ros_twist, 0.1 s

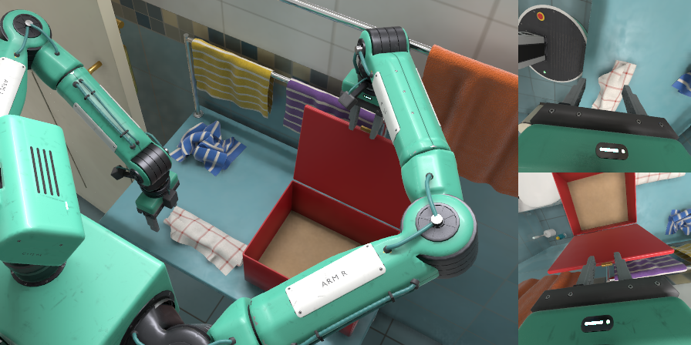R 659 -250 407, -6 0 -100, -1 100 0, 36. L 397 121 110, -1 1 -100, 100 9 -1, 70. Base. Camera -87 -480 1328, 48 31 -82, 53 -85 -1

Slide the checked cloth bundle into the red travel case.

right_twist: {linear: {x: -0.155, y: -0.024, z: 0.028}, angular: {x: 0.01, y: -0.11, z: -0.46}}
right_gripper: {position: 0.036}
left_twist: {linear: {x: 0.000, y: 0.000, z: 0.000}, angular: {x: 0.00, y: 0.00, z: 0.00}}
left_gripper: {position: 0.070}
cmd_vel: {linear: {x: 0.000, y: 0.000}, angular: {z: 0.00}}
